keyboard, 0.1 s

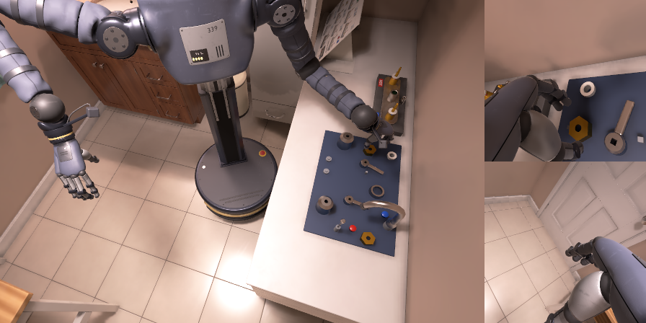R -495 689 351, 0 100 0, 21 0 -98, 96, tips 15 -12 123, 21 106 124, 4 106 125, -13 107 122, -28 104 102. L 430 913 559, 0 100 0, -96 0 -29, 54, tips 15 -12 124, 24 -81 126, 6 -81 125, -10 -40 66, -21 -39 60. Base. Camera 1011, -7 87 48, 100 8 0

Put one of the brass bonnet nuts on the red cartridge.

L> d2 f10 w2
